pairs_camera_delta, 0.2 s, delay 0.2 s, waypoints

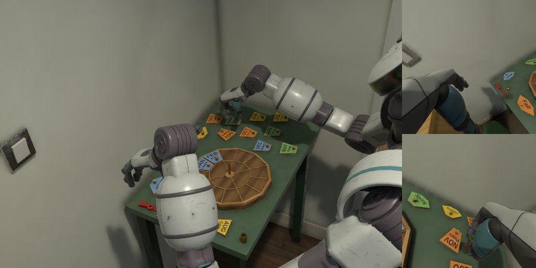R 130 -68 1891, 7 78 62, -78 -35 52, 10, tips 21 37 153, 23 80 154, 9 54 92. L -133 149 1270, 8 78 62, 86 26 -43, 119, tips 21 14 152, 30 -130 154, 6 -130 154. Base. Camera 1205, -8 -78 -62

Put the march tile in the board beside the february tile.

R: position x=+24 y=-23 z=+66 rotation rx=-0.9 ry=-8.4 rz=-6.9 grip=+1 thumb thumb_x=+0 thumb_y=+0 thumb_z=+0 index index_x=+0 index_y=+1 index_z=+0 middle middle_x=+0 middle_y=+0 middle_z=+0 | L: position x=+0 y=+1 z=+0 rotation rx=-0.1 ry=+0.0 rz=+0.0 | base forward=+0 left=+0 turn_left=+0.0
